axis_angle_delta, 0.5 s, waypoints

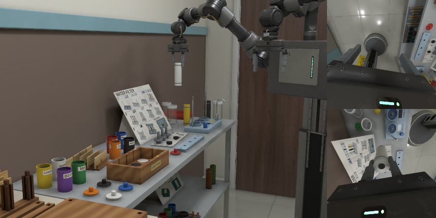R 365 -625 388, 0 0 -100, -63 78 0, 39. L 452 81 407, 0 0 -100, 26 -97 0, 110. Base. Camera 1800 1143 528, -59 -79 -17, -80 60 0

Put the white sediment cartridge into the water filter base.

right position: -8.0 2.6 -4.7; rotation: -0.06 0.03 1.00 1.7; gripper: 0.1
left position: 0.0 0.0 0.0
base: 0.0 0.0 0.0
